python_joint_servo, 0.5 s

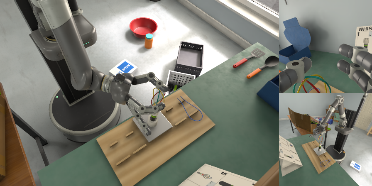R joints 7 27 0 125 -26 -80 151, 711 109 300, 80 60 -6, 56 -77 -30, 45, tips 0 -37 175, 30 31 177, 0 32 177, -30 123 159. Torso joints 733. Base. Camera 930 -173 841, -43 36 -83, 62 78 2
arm.servo_j([0.125, 0.475, -0.005, 2.176, -0.459, -1.389, 2.638])
arm.gripper.move(0.045)
arm.move_thumb(0.000, -0.037, 0.175)
arm.move_index(0.030, 0.031, 0.177)
arm.move_middle(0.000, 0.032, 0.177)
arm.move_ring(-0.030, 0.123, 0.159)
torso.move(0.733)
base.move(0.000, 0.000, 0.000)

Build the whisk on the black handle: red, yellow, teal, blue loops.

arm.servo_j([-0.131, 0.299, -0.024, 2.108, -0.505, -0.744, 2.416])
arm.gripper.move(0.049)
arm.move_thumb(0.000, -0.037, 0.176)
arm.move_index(0.030, 0.035, 0.178)
arm.move_middle(0.000, 0.036, 0.178)
arm.move_ring(-0.030, 0.125, 0.157)
